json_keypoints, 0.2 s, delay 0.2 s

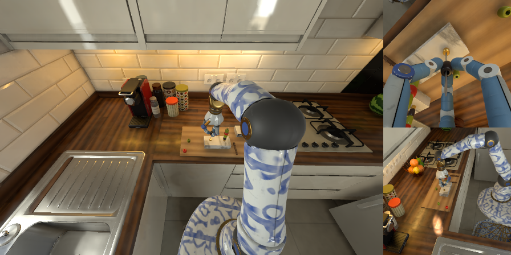R 495 139 1024, 0 0 -100, 85 52 0, 14, tips 0 -15 147, 13 7 146, -12 7 146. Base. Camera 19 165 1547, 68 12 -72, 18 -98 0
{"arm": {"points": [495.7, 139.3, 1143.5, 480.9, 130.3, 1023.6, 509.8, 147.8, 1023.5], "thumb": [0.0, -15.4, 146.6], "index": [13.0, 7.3, 146.0], "middle": [-12.3, 7.3, 146.4]}, "base": [0.0, 0.0, 0.000]}

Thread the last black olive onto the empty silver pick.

{"arm": {"points": [495.2, 139.2, 1105.3, 486.3, 133.7, 985.3, 503.4, 144.3, 985.3], "thumb": [0.0, -14.4, 146.7], "index": [12.0, 6.3, 146.0], "middle": [-11.3, 6.3, 146.3]}, "base": [0.1, 0.0, 0.000]}
